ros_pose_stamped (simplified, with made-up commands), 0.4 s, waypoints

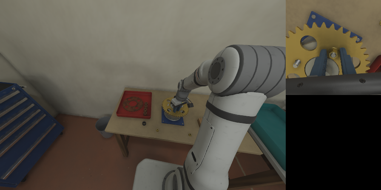R 494 -2 144, 0 0 -100, -56 83 0, 24. Base. Head 10 42. Camera 6 165 703, 73 13 -67, 18 -98 0
pose: {position: {x: 0.4943, y: -0.0016, z: 0.1439}, orientation: {x: -0.291, y: 0.957, z: -0.001, w: 0.001}}
gripper: {position: 0.0241}
base: {forward: 0.0000, left: 0.0000, turn_left: 0.000}
head: {pan: 0.176, tilt: 0.734}

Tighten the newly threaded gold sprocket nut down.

pose: {position: {x: 0.4943, y: -0.0016, z: 0.1459}, orientation: {x: -0.560, y: 0.829, z: -0.001, w: 0.001}}
base: {forward: -0.0001, left: 0.0000, turn_left: 0.000}
head: {pan: 0.174, tilt: 0.732}
